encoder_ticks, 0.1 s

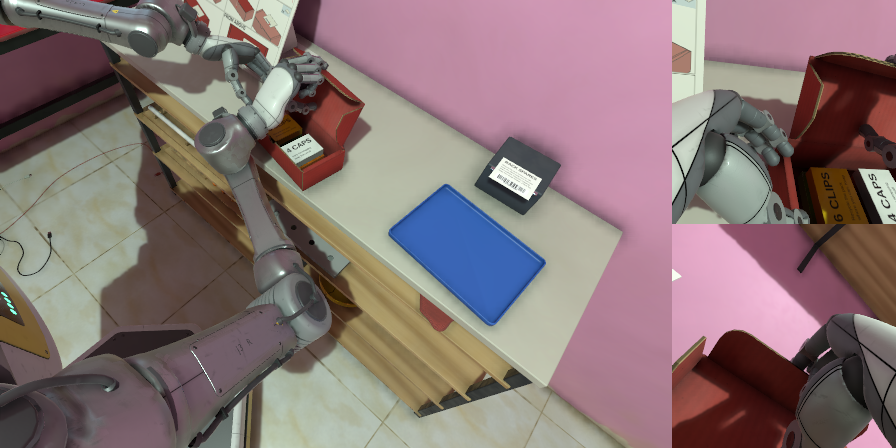R joints 42 7 -60 77 -69 -77 94, 706 56 903, 93 -16 -32, 32 -5 95, 51, tips 10 -3 133, 17 82 135, 7 47 80, -11 43 71. L joints 45 64 -57 110 72 -29 71, 653 170 831, -13 -77 -63, -99 5 14, 52, tips 13 -16 134, 25 -84 135, 6 -85 135, -12 -86 131. Torso joints 616. Base. Camera 230 -359 1372, 45 30 -84, 66 -75 9
2525,2126,1363,2926,1258,1176,3121,51,10,-3,133,17,82,135,7,47,80,-11,43,71,2560,2779,1402,3302,2866,1715,2854,52,13,-16,134,25,-84,135,6,-85,135,-12,-86,131,616,0,0,2048

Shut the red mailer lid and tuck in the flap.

2524,2106,1396,3005,1331,1165,3004,68,10,-8,131,17,96,135,7,47,80,-11,43,71,2551,2772,1397,3298,2851,1721,2851,53,13,-17,134,24,-86,136,6,-86,136,-12,-86,131,616,0,0,2048
